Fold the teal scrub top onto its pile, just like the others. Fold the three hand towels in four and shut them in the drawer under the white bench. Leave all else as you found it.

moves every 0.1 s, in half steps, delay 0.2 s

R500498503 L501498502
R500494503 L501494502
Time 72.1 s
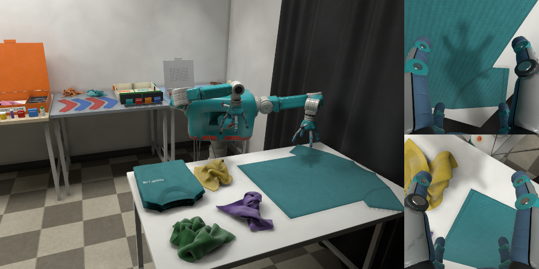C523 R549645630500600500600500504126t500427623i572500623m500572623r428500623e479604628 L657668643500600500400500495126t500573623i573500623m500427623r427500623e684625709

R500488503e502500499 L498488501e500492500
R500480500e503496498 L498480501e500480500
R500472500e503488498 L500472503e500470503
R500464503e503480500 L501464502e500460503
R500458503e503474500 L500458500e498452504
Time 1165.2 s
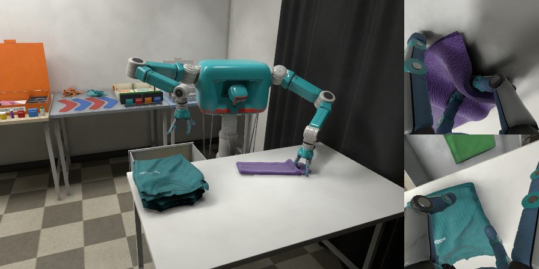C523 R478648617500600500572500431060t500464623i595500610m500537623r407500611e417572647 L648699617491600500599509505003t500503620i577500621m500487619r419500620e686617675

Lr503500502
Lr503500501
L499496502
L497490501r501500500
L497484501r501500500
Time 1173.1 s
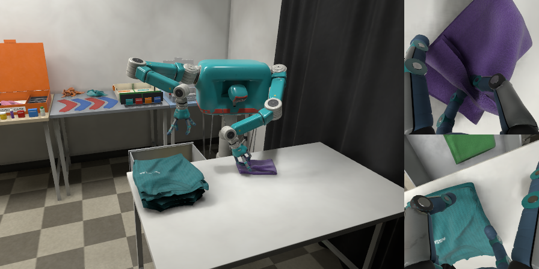C523 R478648617500600500572500431060t500464623i595500610m500537623r407500611e417572647 L570693614555584504583445506002t500504621i575500622m500488619r424500622e602621639

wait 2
Lm500523485
Lt500489492i506500497m500517491r495500498
Lt500504499i512500494m500503500r486500493
Lt500513502i520500487m500494504r484500490
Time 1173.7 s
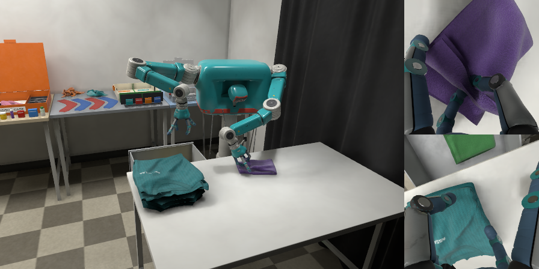C523 R478648617500600500572500431060t500464623i595500610m500537623r407500611e417572647 L570693614555583504583445506002t500504621i576500622m500488619r424500621e601621640

Lt500517502i515500489m500488504r487500491
Lt500516502i510500492m500486504
Lt500508501i503500497m500492502
L499498502t500502500i503500497m500497500r496500496
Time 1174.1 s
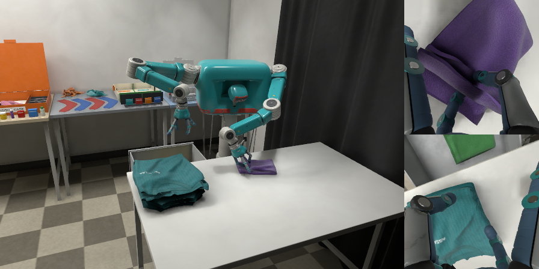C523 R478648617500600500572500431060t500464623i595500610m500537623r407500611e417572647 L570693614555583504583445506022t500518623i592500612m500482622r410500614e601621640

L495498502501500503500i502500498
L490498502500500504500t500499500m500501500
L484496502500500509500t500499500
L480496500499500513500
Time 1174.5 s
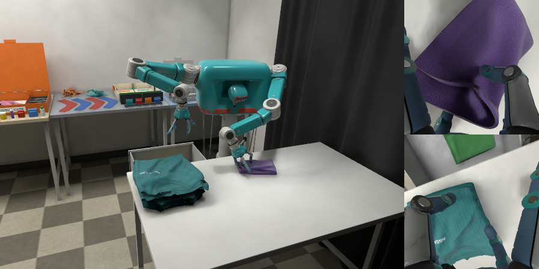C523 R478648617500600500572500431060t500464623i595500610m500537623r407500611e417572647 L569694614554584504584446506032t500523623i595500609m500477623r410500614e601621640

L476498500497500516500
L473498501499500517500
L471498502499500517500
L471496502499500517500
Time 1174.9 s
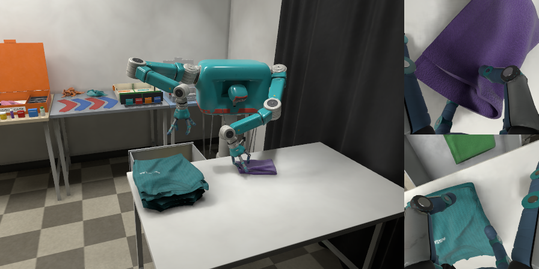C523 R478648617500600500572500431060t500464623i595500610m500537623r407500611e417572647 L564694614546589503589454506031t500522623i596500609m500478623r410500614e602621640

L471496501499500517500
L471496501499500517500
L471496501499500517500
L471496501499500517500
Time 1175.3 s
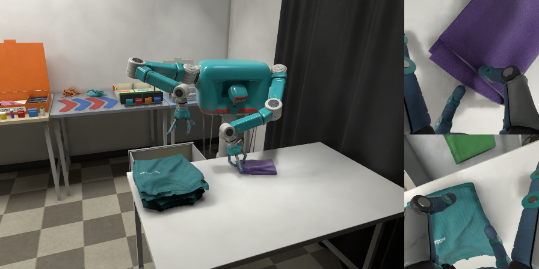C523 R478648617500600500572500431060t500464623i595500610m500537623r407500611e417572647 L557694614533594503594467506031t500522623i596500609m500478623r410500614e603622639

L474496500498500519500
L474496500498500521500
L478486499499498517500
L483478499499500513500e512490492
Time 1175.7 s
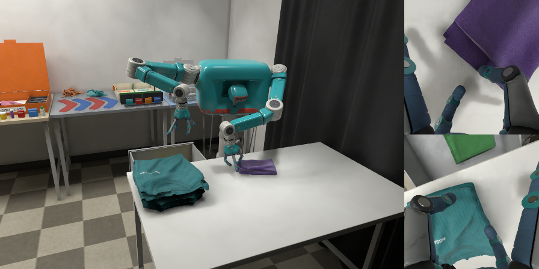C523 R478648617500600500572500431060t500464623i595500610m500537623r407500611e417572647 L551693613521598502597478506031t500522623i596500609m500478623r410500614e605622639

L489472500498500510500
L494470499499500506500t500504500m500496500
L497468501499500506500t500507500m500493500
L500468500499500506500
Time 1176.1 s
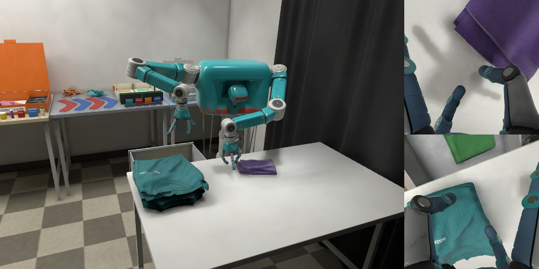C523 R478648617500600500572500431060t500464623i595500610m500537623r407500611e417572647 L548689613512599501599488507031t500522623i596500609m500478623r410500614e607620638

L504468500500500504500
L509468500501500503500
L514472497501500503500
L517474496
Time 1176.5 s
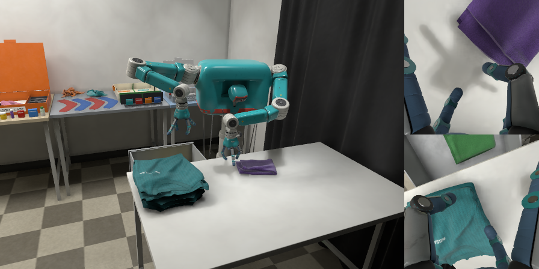C523 R478648617500600500572500431060t500464623i595500610m500537623r407500611e417572647 L548683613508600501599491507044t500529623i596500609m500471623r410500614e611618636

L519474495499500502500
L519476497498500504500
L519482497
L519484497501500503500
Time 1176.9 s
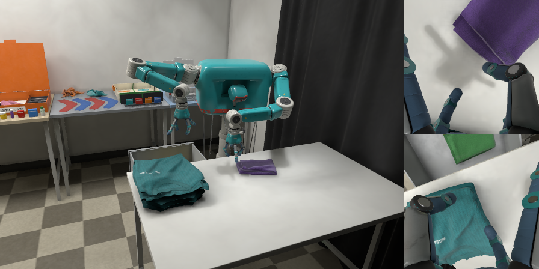C523 R478648617500600500572500431060t500464623i595500610m500537623r407500611e417572647 L552677612507600501600493507045t500529623i596500609m500471623r410500614e617617635

L513488499
L511492500
L504494502
L502496501
